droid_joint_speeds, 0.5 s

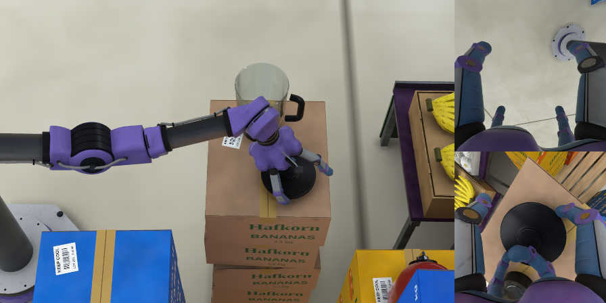R joints 67 18 30 30 -96 -132, 831 -540 976, 26 -19 -95, -77 54 -32, 64, tips 0 -110 179, 80 0 181, 0 -26 114, -80 0 181. L joints -2 137 118 -71 81 -93, 444 406 1194, 0 0 -100, 0 -100 0, 195, tips 0 110 179, 110 0 179, 0 -110 179, -110 0 179. Camera 306 -1282 2646, 21 45 -87, 89 -45 -1

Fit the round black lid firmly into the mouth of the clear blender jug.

[0.17, 0.04, -0.09, 0.02, -0.14, 0.02, 0.67, 0.000, 0.000, 0.000, 0.000, 0.000, 0.000, 0.000, 0.000, 0.000, 0.000, 0.000, 0.000, 0.00, 0.00, 0.00, 0.00, 0.00, 0.00, 0.00, 0.000, 0.000, 0.000, 0.000, 0.000, 0.000, 0.000, 0.000, 0.000, 0.000, 0.000, 0.000]
